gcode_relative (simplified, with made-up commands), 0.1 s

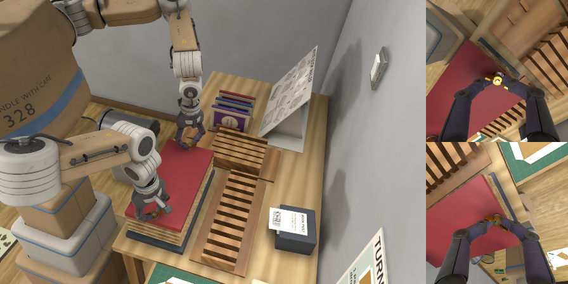R 408 -36 146, 0 12 -99, -49 -87 -10, 13, tips 0 -15 148, 0 14 147. L 397 254 145, 0 0 -100, 68 74 0, 13, tips 0 16 145, 0 -13 146. Base. Camera 680 -473 914, -19 69 -69, 94 32 6

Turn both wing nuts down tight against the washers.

T1 G91 G1 X0.0 Y0.0 Z0.0 A0.0 B0.2 C-1.5 S0.0
T2 G91 G1 X0.0 Y0.0 Z0.0 A-0.1 B-0.1 C-1.5 S0.0
